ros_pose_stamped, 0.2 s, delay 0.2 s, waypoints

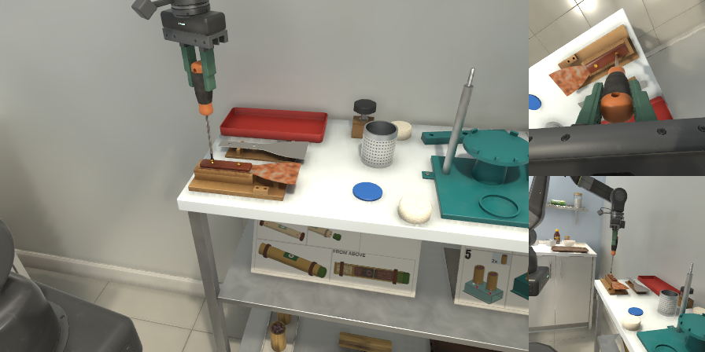R 525 -60 222, 0 0 -100, 26 97 0, 31. Base. Camera -61 -446 492, 74 34 -58, 39 -92 -5
pose: {position: {x: 0.5247, y: -0.0598, z: 0.2220}, orientation: {x: -0.129, y: -0.992, z: 0.001, w: 0.001}}
gripper: {position: 0.0309}
base: {forward: 0.0000, left: 0.0000, turn_left: 0.000}

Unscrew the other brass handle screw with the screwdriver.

pose: {position: {x: 0.5244, y: -0.0643, z: 0.2280}, orientation: {x: -0.335, y: -0.942, z: 0.001, w: 0.002}}
gripper: {position: 0.0000}
base: {forward: 0.0005, left: -0.0002, turn_left: 0.000}
